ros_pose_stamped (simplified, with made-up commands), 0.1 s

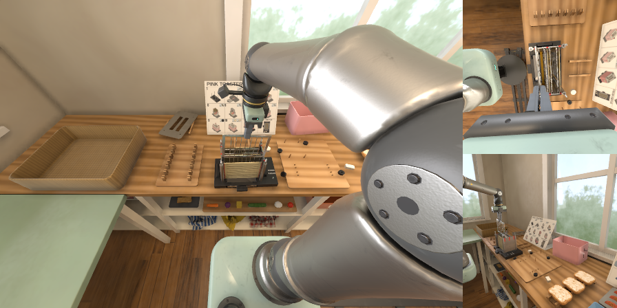R 397 93 1121, 0 7 -100, 100 3 0, 2. Base. Camera 9 150 1481, 64 0 -77, 0 -100 0
pose: {position: {x: 0.3973, y: 0.0934, z: 1.1206}, orientation: {x: -0.696, y: -0.718, z: -0.023, w: 0.025}}
gripper: {position: 0.0018}
base: {forward: 0.0000, left: 0.0000, turn_left: 0.000}

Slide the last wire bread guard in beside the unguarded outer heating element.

pose: {position: {x: 0.3975, y: 0.0936, z: 1.1191}, orientation: {x: -0.696, y: -0.718, z: -0.022, w: 0.025}}
gripper: {position: 0.0000}
base: {forward: 0.0000, left: -0.0002, turn_left: 0.000}
